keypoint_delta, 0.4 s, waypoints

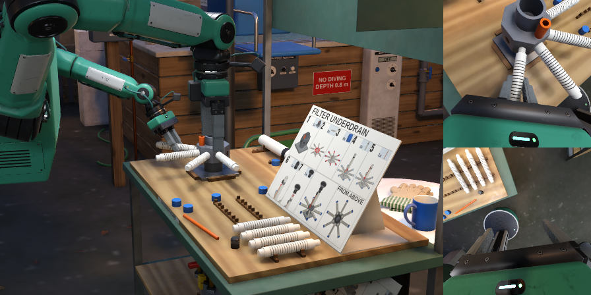R -21 343 1249, 0 100 0, 20 0 -98, 110. L -148 606 2078, 52 82 -22, -39 0 -92, 22. Base. Camera 698, 0 28 96, 100 1 0

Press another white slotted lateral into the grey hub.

R500500500 L521502491509500520492500479 B500500501
